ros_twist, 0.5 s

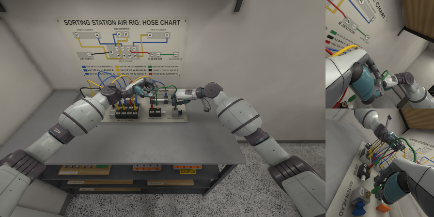R 736 -89 98, 38 29 -88, 15 92 37, 0, tips 18 49 152, 36 70 156, 8 61 151. L 689 33 224, -33 -92 -20, -91 37 -20, 0, tips 24 -47 134, 28 -65 136, 9 -56 78. Base. Head 0 45. Camera 118 0 665, 71 0 -71, 0 -100 0

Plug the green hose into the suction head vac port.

right_twist: {linear: {x: 0.004, y: 0.004, z: -0.004}, angular: {x: 0.00, y: 0.00, z: 0.00}}
right_gripper: {position: 0.000}
right_thumb: {thumb_x: 0.000, thumb_y: 0.000, thumb_z: 0.000}
right_index: {index_x: 0.000, index_y: 0.000, index_z: 0.000}
right_middle: {middle_x: 0.000, middle_y: 0.000, middle_z: 0.000}
left_twist: {linear: {x: 0.000, y: 0.000, z: 0.000}, angular: {x: 0.00, y: 0.00, z: 0.00}}
left_gripper: {position: 0.000}
left_thumb: {thumb_x: 0.000, thumb_y: 0.000, thumb_z: 0.000}
left_index: {index_x: 0.000, index_y: 0.000, index_z: 0.000}
left_middle: {middle_x: 0.000, middle_y: 0.000, middle_z: 0.000}
cmd_vel: {linear: {x: 0.000, y: 0.000}, angular: {z: 0.000}}
head: {pan: 0.00, tilt: 0.00}
